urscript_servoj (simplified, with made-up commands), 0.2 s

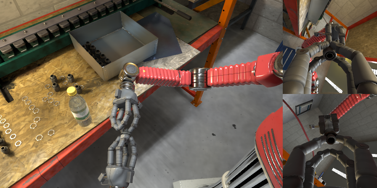R joints 38 31 -14 79 -66 79 58, 581 -166 185, 14 98 -12, -79 18 59, 18, tips 19 -13 145, 18 20 147, -18 5 146, -18 -5 146. L joints 47 -12 -5 46 -84 88 -55, 576 -129 166, -17 -97 18, 56 5 83, 0, tips 19 7 146, 18 -9 146, -18 -12 146, -18 11 146. Torso joints 548. Camera 532 183 816, -3 -62 -79, -100 7 -1
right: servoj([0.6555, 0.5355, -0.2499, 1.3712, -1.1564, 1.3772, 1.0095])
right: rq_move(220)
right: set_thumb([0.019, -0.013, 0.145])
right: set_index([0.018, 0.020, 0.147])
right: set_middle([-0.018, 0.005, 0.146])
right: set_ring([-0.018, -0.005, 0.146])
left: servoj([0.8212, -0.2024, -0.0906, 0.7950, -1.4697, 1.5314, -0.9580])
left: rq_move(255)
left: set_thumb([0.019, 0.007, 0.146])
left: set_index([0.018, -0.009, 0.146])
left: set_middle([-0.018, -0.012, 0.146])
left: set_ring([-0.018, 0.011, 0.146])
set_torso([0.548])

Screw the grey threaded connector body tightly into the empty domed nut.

right: servoj([0.6445, 0.5767, -0.3043, 1.3776, -1.1037, 1.2979, 1.4918])
right: rq_move(249)
right: set_thumb([0.019, 0.003, 0.138])
right: set_index([0.018, -0.006, 0.135])
right: set_middle([-0.018, -0.019, 0.132])
right: set_ring([-0.018, 0.019, 0.132])
left: servoj([0.8253, -0.2023, -0.0946, 0.7861, -1.4658, 1.5321, -1.4787])
left: set_thumb([0.019, -0.001, 0.142])
left: set_index([0.018, 0.002, 0.141])
left: set_middle([-0.018, 0.001, 0.141])
left: set_ring([-0.018, -0.003, 0.140])
